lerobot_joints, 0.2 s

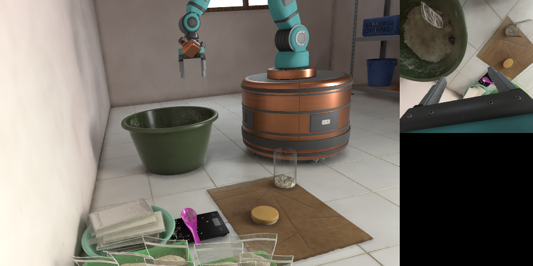R joints 34 21 127 8 30 -46, 562 -318 515, 7 3 -100, -10 99 3, 96. Camera 1736 435 648, -81 -51 -28, -51 86 -7
{"j1.pos": 33.8, "j2.pos": 20.5, "j3.pos": 127.3, "j4.pos": 7.7, "j5.pos": 29.9, "j6.pos": -46.3, "grip.pos": 87}

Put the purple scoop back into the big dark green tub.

{"j1.pos": 30.9, "j2.pos": 26.3, "j3.pos": 125.4, "j4.pos": 18.5, "j5.pos": 24.4, "j6.pos": -58.9, "grip.pos": 84}
